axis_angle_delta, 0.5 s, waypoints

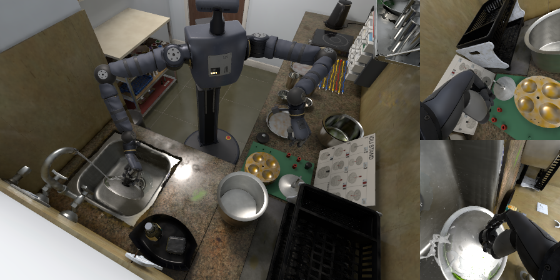R 465 -576 42, 57 -66 -49, 68 71 -16, 31, tips 15 27 124, 24 71 125, 6 74 125, -10 43 56, -22 42 51. L 585 208 244, 1 0 -100, -100 -9 0, 0, tips 21 -44 80, 17 -47 124, 6 -44 75, -10 -40 66, -22 -39 60. Base. Camera 1012 -303 1028, -56 16 -81, 26 96 1

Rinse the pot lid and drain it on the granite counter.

right position: 0.2 0.1 0.0; rotation: 0.58 -0.55 -0.61 10.4; gripper: 1.6; thumb: 0.3 2.8 -1.0; index: -0.2 -1.6 -0.4; middle: 0.0 -1.3 -0.4; ring: 0.0 0.0 0.0; little: 0.0 0.0 0.0
left position: 0.0 0.0 0.0; thumb: 0.0 0.0 0.0; index: 0.0 -0.1 0.1; middle: 0.0 0.0 -0.1; ring: 0.0 0.0 0.0; little: 0.0 0.0 0.0
base: 0.0 0.0 0.0
